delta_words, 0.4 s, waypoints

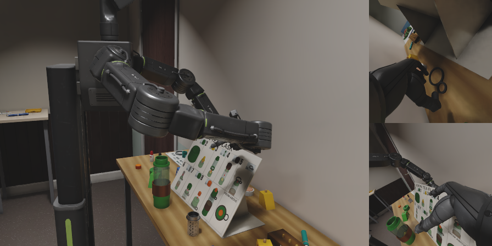R 123 288 918, -70 49 52, 58 -2 81, 78, tips 13 -7 104, 19 81 107, 5 86 105, -8 34 55, -18 33 50. L 204 542 1248, 12 99 3, -25 0 97, 29, tips 13 -11 91, 13 -68 91, 6 -37 63, -8 -34 56, -18 -33 50. Base. Camera 586, 0 24 97, 100 -2 0

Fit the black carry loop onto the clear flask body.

R right 0 tipaway 0 close 1t500500500i500503499m500500500r500500500l500500500 L right 3 down 45 away 3 open 1t500500500i500500500m500500500r500500500l500500500 B500500500
